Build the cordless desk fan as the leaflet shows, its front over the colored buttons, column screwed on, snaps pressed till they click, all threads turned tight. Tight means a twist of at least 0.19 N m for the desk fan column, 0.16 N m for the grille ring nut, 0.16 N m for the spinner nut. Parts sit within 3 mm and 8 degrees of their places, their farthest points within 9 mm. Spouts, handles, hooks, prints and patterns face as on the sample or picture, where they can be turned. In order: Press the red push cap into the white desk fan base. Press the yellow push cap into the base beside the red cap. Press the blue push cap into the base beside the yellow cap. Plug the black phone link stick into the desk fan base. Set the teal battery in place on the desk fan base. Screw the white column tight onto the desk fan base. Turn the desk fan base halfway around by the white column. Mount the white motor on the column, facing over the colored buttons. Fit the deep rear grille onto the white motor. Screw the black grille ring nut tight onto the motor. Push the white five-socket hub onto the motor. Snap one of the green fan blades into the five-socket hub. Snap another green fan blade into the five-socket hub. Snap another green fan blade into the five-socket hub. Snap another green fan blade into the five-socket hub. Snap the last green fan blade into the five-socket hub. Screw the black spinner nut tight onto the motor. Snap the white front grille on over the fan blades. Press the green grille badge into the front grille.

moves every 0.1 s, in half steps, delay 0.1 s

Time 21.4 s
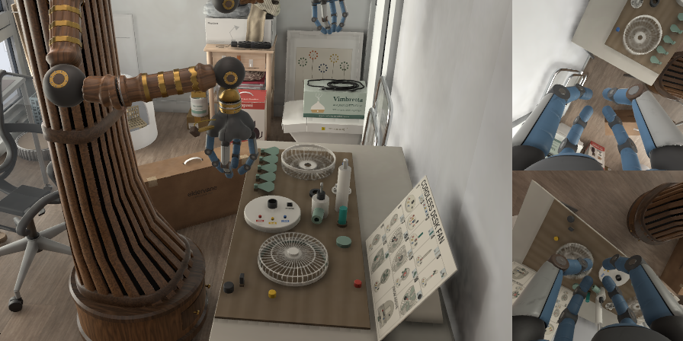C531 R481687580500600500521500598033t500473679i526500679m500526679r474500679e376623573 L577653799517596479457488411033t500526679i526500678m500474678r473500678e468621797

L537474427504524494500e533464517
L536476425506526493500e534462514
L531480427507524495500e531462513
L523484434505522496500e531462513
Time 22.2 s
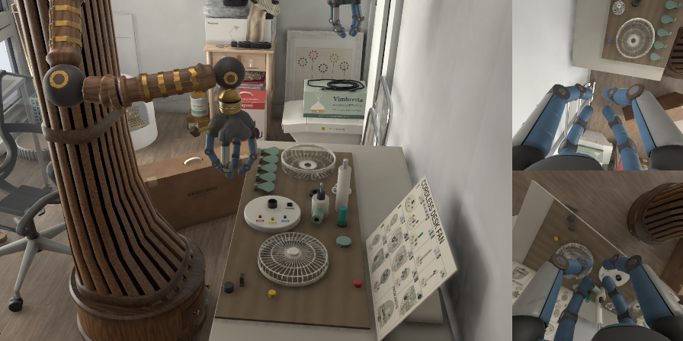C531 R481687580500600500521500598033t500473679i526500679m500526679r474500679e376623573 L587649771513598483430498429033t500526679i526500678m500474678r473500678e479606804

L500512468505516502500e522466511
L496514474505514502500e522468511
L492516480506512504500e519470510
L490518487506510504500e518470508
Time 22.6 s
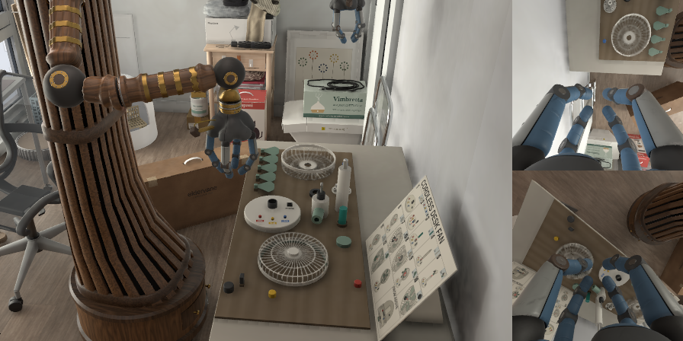C531 R481687580500600500521500598033t500473679i526500679m500526679r474500679e376623573 L587653765510599488423500437033t500526679i526500678m500474678r473500678e482600807

L490520491506510504500e516470507
L488520496506508504500e516472507
L487520501506506504500e516474507
L488520503506506504500e514476503
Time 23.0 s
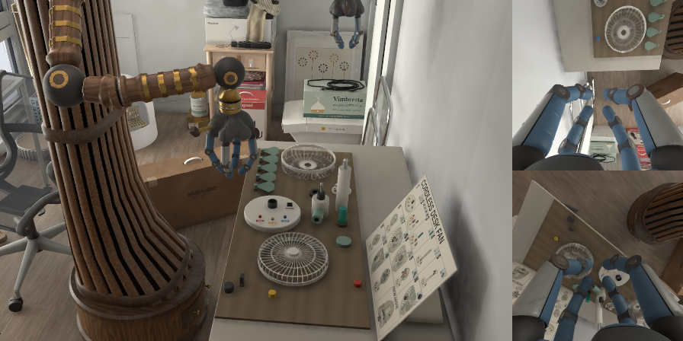C531 R481687580500600500521500598033t500473679i526500679m500526679r474500679e376623573 L585658764506600492419500441033t500526679i526500678m500474678r473500678e484595810

L487518505506506504500e513476501
L488518507506504504500e512478502
L489516509503504503500e512482502
L489514509503504503500e511484500
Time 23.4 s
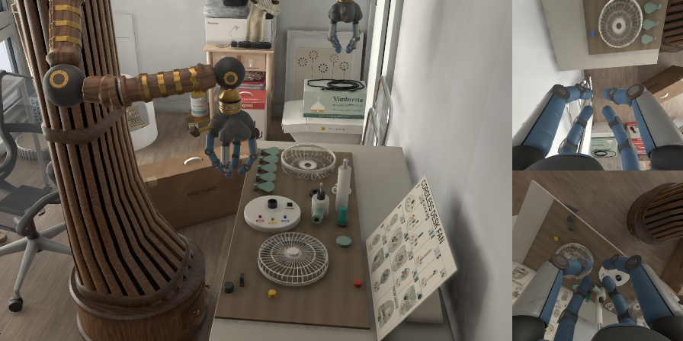C531 R481687580500600500521500598033t500473679i526500679m500526679r474500679e376623573 L583662765503600496417500445033t500526679i526500678m500474678r473500678e485591812

L489510511503502503500e510486498
L491508510503502503500e509486496
L492508507e509488496
L493506505503500501500e509490494
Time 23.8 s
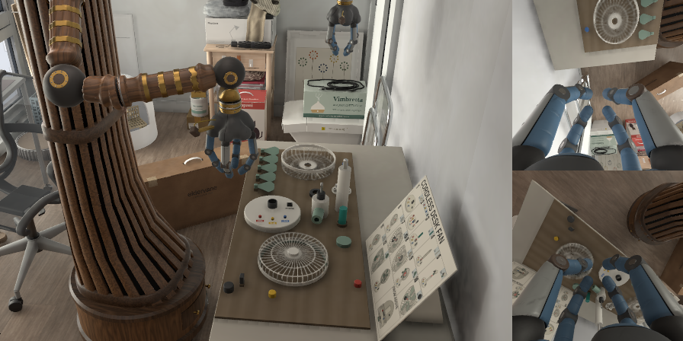C531 R481687580500600500521500598033t500473679i526500679m500526679r474500679e376622573 L581665767501600499416500446033t500526679i526500678m500474678r473500678e486589813

L493504505e508496493
L495500504501500502500e508494493
hold
hold
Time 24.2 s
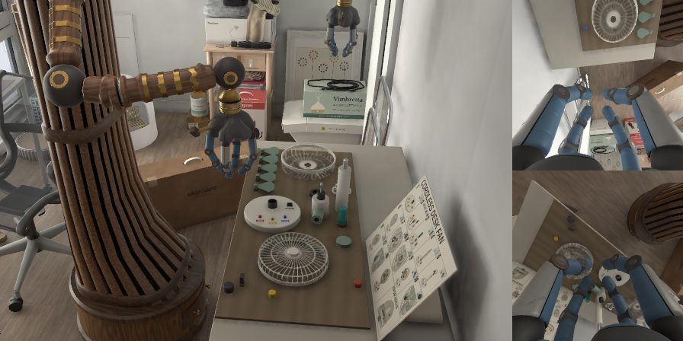C531 R481687580500600500521500598033t500473679i526500679m500526679r474500679e376623573 L581666768500600500416500446033t500526679i526500678m500474678r473500678e487588814

hold
hold
hold
L496498500
hold
L496498500
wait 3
R498502501 L498502501
R498512501e508512499 L498510501e505510491
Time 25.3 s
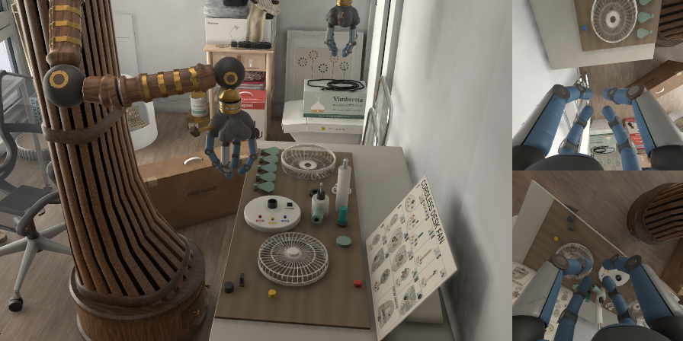C531 R481687580500600500521500598033t500473679i526500679m500526679r474500679e376623573 L581666768500600500416500446033t500526679i526500678m500474678r473500678e486588814

R498524501e508524499 L497522499e505524491
R496532502e508536499 L496532502e506534493
R498540501e506540500 L498540501e505540491
R498550501e507544501 L498550501e504544490
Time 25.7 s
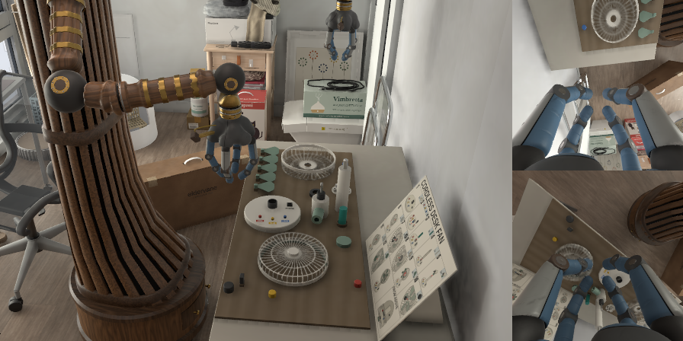C531 R481695580500600500521500598033t500473679i526500679m500526679r474500679e376630573 L581673768500600500416500446033t500526679i526500678m500474678r473500678e486595813

R498552501e507544501 L498552501e504544490
R496546502e507542501 L496544502e503542492
R496540502e506540500 L496538502e503540492
R496536502e508538499 L496536502e506538493
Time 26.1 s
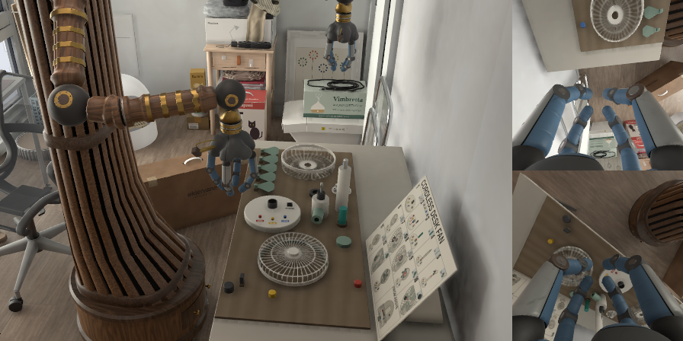C531 R481706580500600500521500598033t500473679i526500679m500526679r474500679e376639574 L581684768500600500416500446033t500526679i526500678m500474678r473500678e486605813

R497538499e508540499 L498538501e506538493
R497540499e508540499 L498538501e505540491
R498540501e506540500 L497540499e505540491
R498538501e508540499 L497538499e506538493
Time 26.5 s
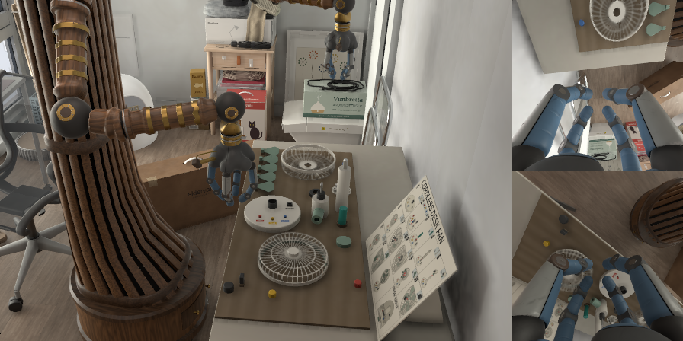C531 R481715580500600500521500598033t500473679i526500679m500526679r474500679e376648574 L581693767500600500416500446033t500526679i526500678m500474678r473500678e486614813

R498540501e506542500 L498540501e506540493
R498540501e506542500 L496540502e503542492
R498538501e506540500 L496538502e503540492
R498538501e506538500 L498538501e506538493
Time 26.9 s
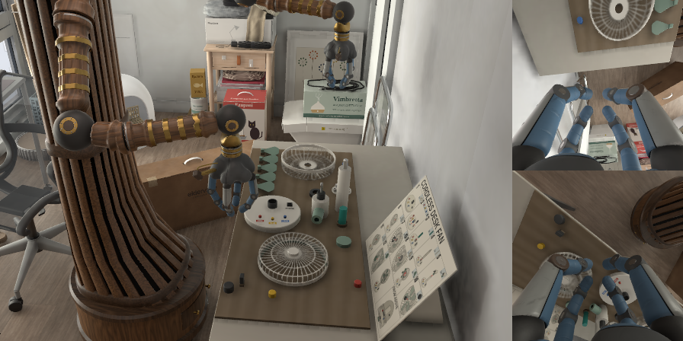C531 R481723580500600500521500598033t500473679i526500679m500526679r474500679e376658574 L581701767500600500416500446033t500526679i526500678m500474678r473500678e486623813

R496540502e506540500 L498540501e505538491
R498540501e506540500 L498540501e505540491
R498538501e508540499 L498536501e504540494
R498532501e507538497 L498532501e505538496
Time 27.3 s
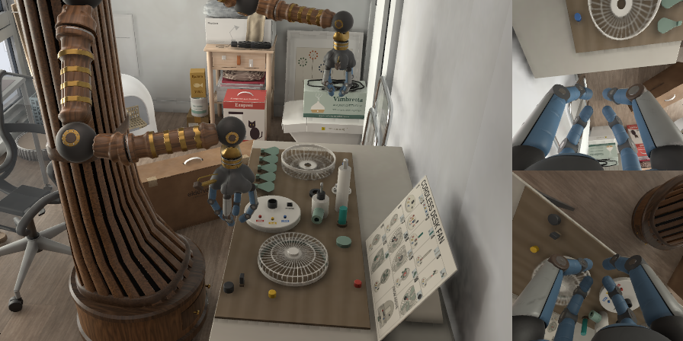C531 R481732580500600500521500598033t500473679i526500679m500526679r474500679e376666574 L581710768500600500416500446033t500526679i526500678m500474678r473500678e486632813

R498522501e507534495 L496522502e506530498
R498512501 L496510502
hold
L497500499
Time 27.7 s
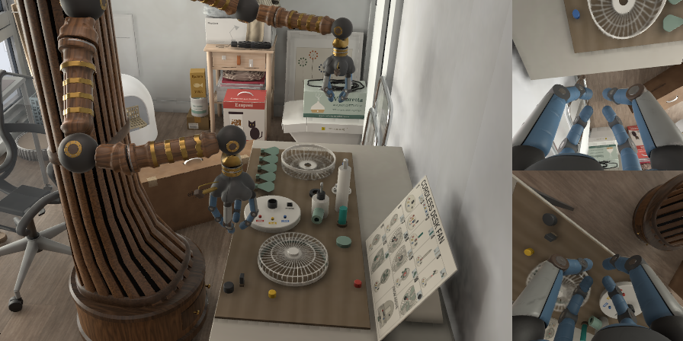C531 R481736580500600500521500598033t500473679i527500679m500526679r474500679e376671573 L581714768500600500416500446033t500526679i526500678m500474678r473500678e487636814

hold
hold
hold
B501497501
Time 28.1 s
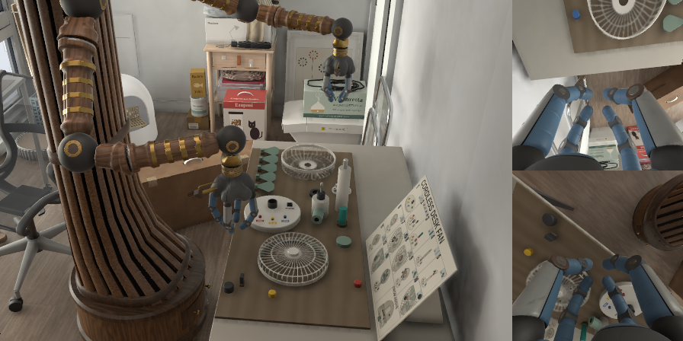C531 R481736580500600500521500598033t500473679i527500679m500526679r474500679e376671573 L581714767500600500416500446033t500526679i526500678m500474678r473500678e487636813

B504490502
B507479505
B511468507
B515459509
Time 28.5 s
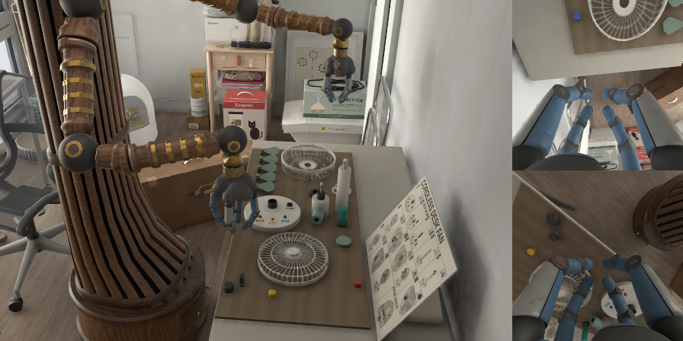C531 R483735576500600500520500598033t500473679i527500679m500527679r474500679e379671565 L581714765500600499417499445033t500526679i526500678m500474678r473500678e486636806

B519451510
B521445512
B522441514
B522439514
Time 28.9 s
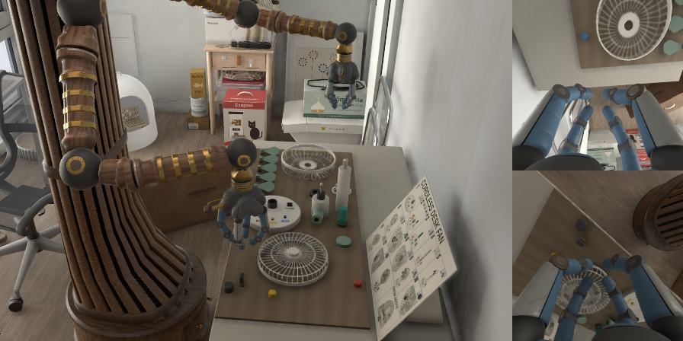C531 R491736556500600500517500599033t500473679i527500679m500527679r474500679e388671541 L583714747500600500418500442033t500526679i526500678m500474678r473500678e487636786

B522440514
B522442513
B520446512
B517451511
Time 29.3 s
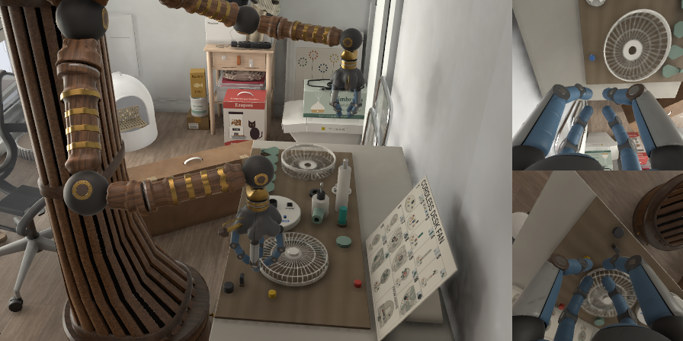C531 R501736533500600500513500599033t500473679i527500679m500527679r474500679e399671515 L585714728500600500421500439033t500526679i526500678m500474678r473500678e487636764

B515459509
B512469507
B508479505
B503490502
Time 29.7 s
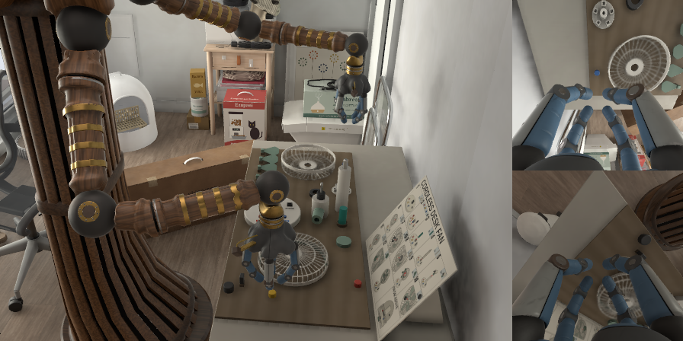C531 R508736519500600501510499599033t500473679i527500679m500527679r473500679e405671501 L587714716500600500423500437033t500526679i526500678m500474678r473500678e488636752

hold
hold
hold
hold
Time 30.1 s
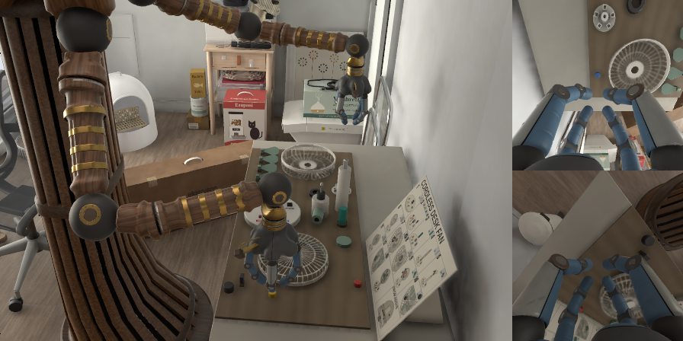C531 R508736519500600500510500599033t500473679i527500679m500527679r473500679e405671500 L587714717500600500423500437033t500526679i526500678m500474678r473500678e488636751

hold
R506500500500502500500
R519498507500504500500
R541496520500510500500
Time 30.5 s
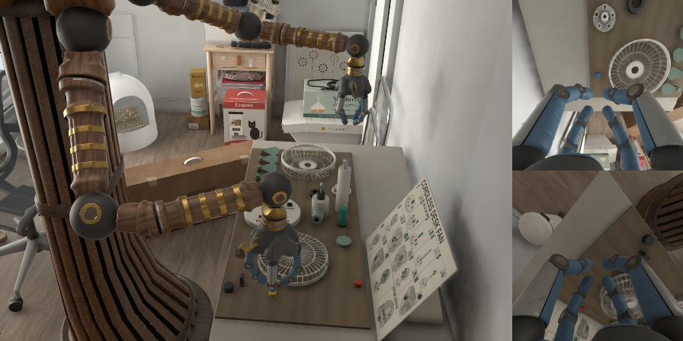C531 R510736519500600500511500599033t500473679i527500679m500527679r473500679e408671500 L587714715500600500423500437033t500526679i526500678m500474678r473500678e488636751

R564496530500516500500e576492510
R588496540500524500500e601470498
R604498543499532498500e618456498
R611498546499536498500e620464520
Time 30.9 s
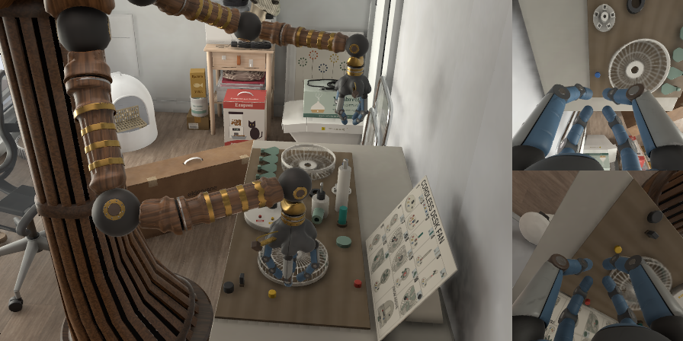C531 R526736526499600501526500597033t500473679i527500679m500527679r473500679e428666501 L587714716500600500423500437033t500526679i526500678m500474678r473500678e488636751

R609500546499538498500e616476542
R607504549499538496500e611478554
R607506549499536496500
R605518547499534496500
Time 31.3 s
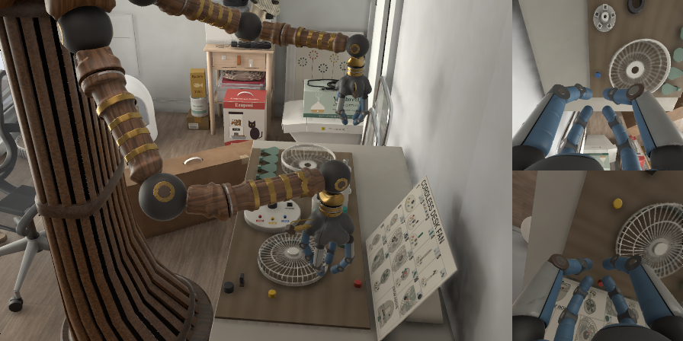C531 R550737536499600501551500586033t500473679i527500679m500527679r473500679e452660512 L587714716500600500423500437033t500526679i526500678m500474678r473500678e488636751

R599532543499534496500
R578546532499530496500
R547558518499520496500
R520554505499512496500 L496496499
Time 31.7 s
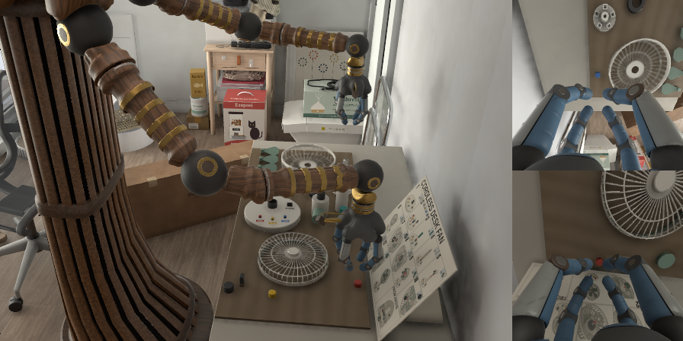C531 R570745545499600500570501572034t500473679i527500679m500527679r473500679e470655527 L587714716500600500423500437033t500526679i526500678m500474678r473500678e488636751

R504536499
R495518497
hold
hold
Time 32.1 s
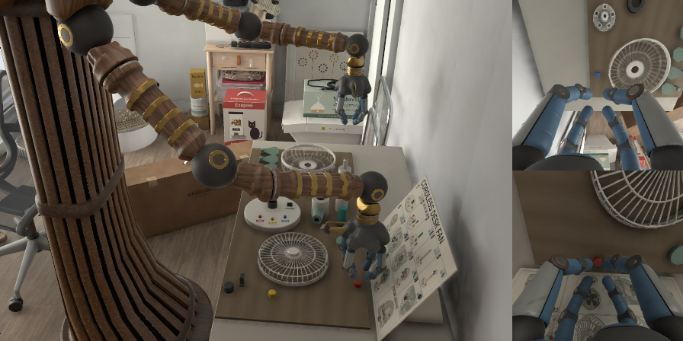C531 R571752545500600500572500569034t500473679i527500679m500527679r473500679e470656530 L587714716500600500423500437033t500526679i526500678m500474678r473500678e488636751

hold
hold
hold
R497498497
hold
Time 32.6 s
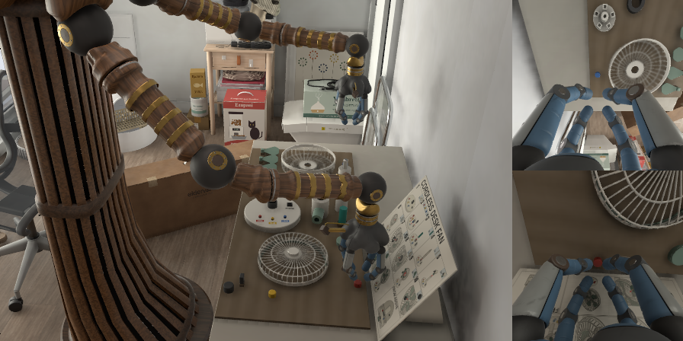C531 R571752545500600500572500569034t500473679i527500679m500527679r473500679e470656530 L587714716500600500423500437033t500526679i526500678m500474678r473500678e488636751

R495498497
hold
hold
R498510501
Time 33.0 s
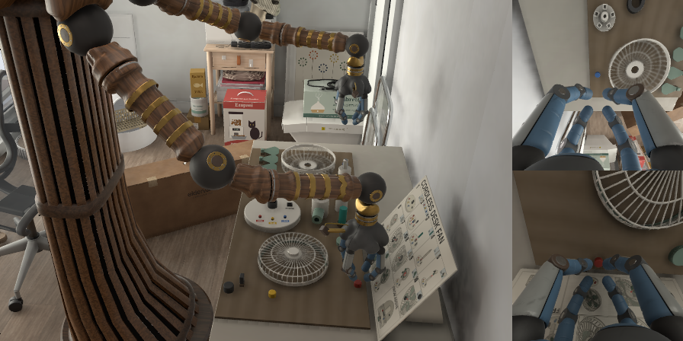C531 R571752545500600500572500569034t500473679i527500679m500527679r473500679e470656529 L587714716500600500423500437033t500526679i526500678m500474678r473500678e488636751

R496522501
R496534501
R496540499
R496532501
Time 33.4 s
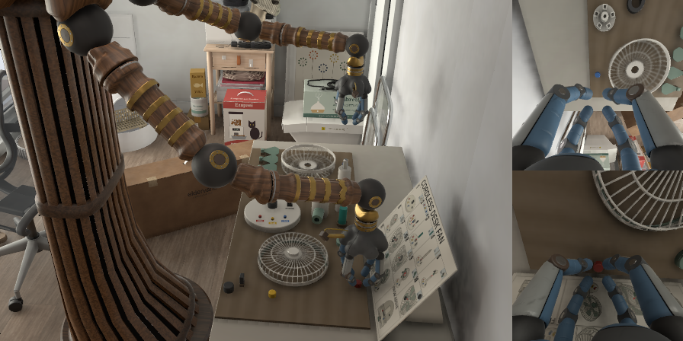C531 R571760545500600500572500569034t500473679i527500679m500527679r473500679e472657533 L587714716500600500423500437033t500526679i526500678m500474678r473500678e488636751

R496518499500500500500
hold
hold
R496498499
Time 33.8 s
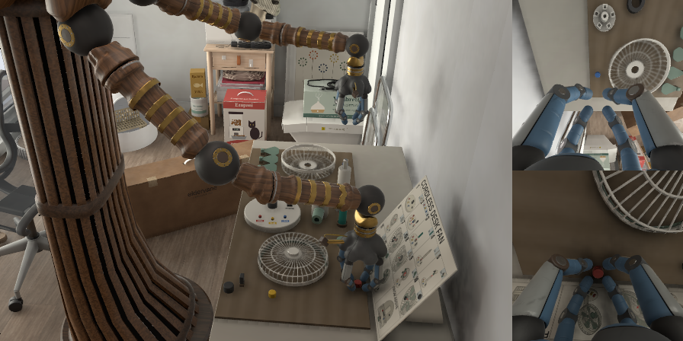C531 R571762545500600500572500569034t500473679i527500679m500527679r473500679e472657535 L587714716500600500423500437033t500526679i526500678m500474678r473500678e488636751

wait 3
Rt500504500i495500500m500495500r505500500
hold
Rt500505501i494500500m500494500r506500500
Rt500505500i494500499m500494499r506500499
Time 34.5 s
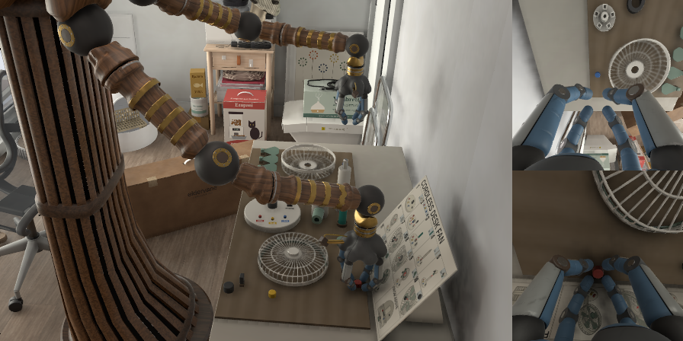C531 R571762545500600500572500569026t500477679i523500679m500523679r477500679e472657535 L587714716500600500423500437033t500526679i526500678m500474678r473500678e488636751

Rt500505500i494500500m500494500r506500500
Rt500506500i494500500m500494500r506500500
Rt500504498i494500497m500494497r506500497
Rt500513492i481500488m500481488r519500488
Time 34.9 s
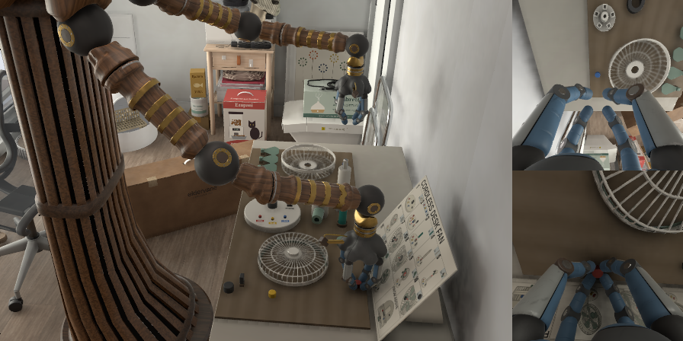C531 R571762545500600500572500569018t500481680i519500680m500519680r481500680e472657535 L587714716500600500423500437033t500526679i526500678m500474678r473500678e488636751

Rt500521485i469500477m500469477r531500477
Rt500524484i466500475m500466475r534500475
R498494499t500523485m500467476r533500476
R496488499m500468477
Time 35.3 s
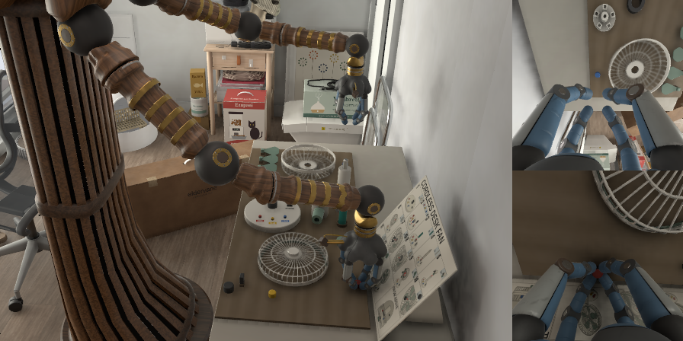C531 R571762545500600500572500569015t500483678i517500678m500517678r483500678e472657535 L587714716500600500423500437033t500526679i526500678m500474678r473500678e488636751

R492472502500498500500e503490489
R488454508500492500500
R475444524500486500500
R453444547500478500500
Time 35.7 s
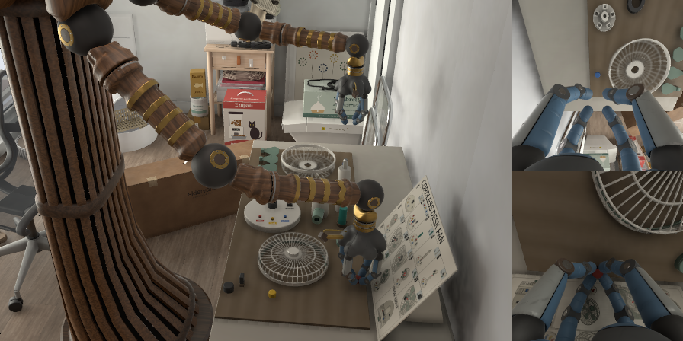C531 R570755547500600500569500572015t500483678i517500678m500517678r483500678e468658528 L587714716500600500423500437033t500526679i526500678m500474678r473500678e488636751

R434450568500474500500
R420458585501470502500e458528483
R413466595501468502500e462526490
R409474598501466502500e466526499
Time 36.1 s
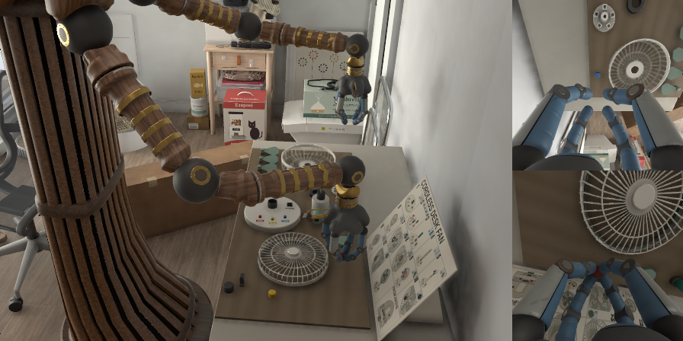C531 R555745562501600499553500585015t500483678i517500678m500517678r483500678e456665523 L587714716500600500423500437033t500526679i526500678m500474678r473500678e488636751

R408480601501466504500e473526508
R410482600501466504500e478522510
R408484603501466502500e483520513
R408488601501466502500
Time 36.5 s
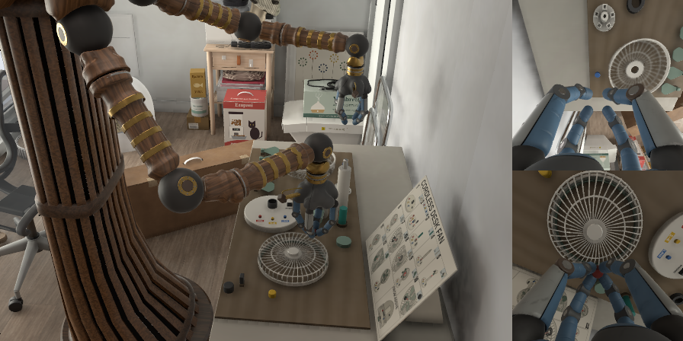C531 R534740587501600499528500596015t500483678i517500678m500517678r483500678e449671524 L587714716500600500423500437033t500526679i526500678m500474678r473500678e488636751

R405492599501464504500
R405494599501462504500
R407502597501462502500
R409514590502464501500
